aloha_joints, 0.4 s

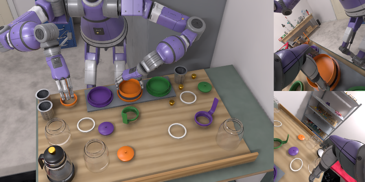R joints 114 36 -63 108 68 -87 41, 540 -60 276, 0 0 -100, 91 42 1, 96, tips 15 -12 123, 21 106 124, 4 106 125, -13 107 122. L joints 61 73 -47 127 102 -63 -55, 336 179 69, 0 -4 -100, 9 100 -4, 96, tips 14 15 121, 22 -106 124, 4 -106 125, -13 -102 121. Torso joints 399. Base. Camera 1328 247 1125, -67 -2 -74, -3 100 0
[1.064, 1.281, -0.813, 2.220, 1.781, -1.094, -0.967, 1.00, 0.014, 0.015, 0.121, 0.022, -0.106, 0.124, 0.004, -0.106, 0.125, -0.013, -0.102, 0.121, 1.990, 0.635, -1.103, 1.878, 1.182, -1.513, 0.723, 1.00, 0.015, -0.012, 0.123, 0.021, 0.106, 0.124, 0.004, 0.106, 0.125, -0.013, 0.107, 0.122, 0.399, 0.000, 0.000, 0.000]

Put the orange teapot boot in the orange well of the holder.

[1.048, 1.242, -0.834, 2.174, 1.767, -1.105, -0.981, 0.95, 0.013, -0.002, 0.124, 0.020, -0.094, 0.128, 0.004, -0.099, 0.126, -0.012, -0.097, 0.122, 1.990, 0.635, -1.103, 1.879, 1.182, -1.513, 0.723, 1.00, 0.015, -0.012, 0.123, 0.021, 0.106, 0.124, 0.004, 0.106, 0.125, -0.013, 0.107, 0.122, 0.399, 0.000, 0.000, 0.000]
